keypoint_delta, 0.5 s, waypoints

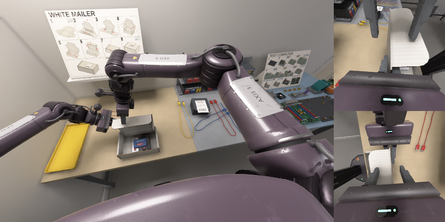R -214 456 324, -25 97 -5, -18 0 98, 59. L -239 532 324, 81 58 11, 13 1 -99, 9. Base. Camera 687, 0 78 62, 100 0 0

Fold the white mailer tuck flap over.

R500513498500500494498501502 L499500502500499510502500492 B500500500
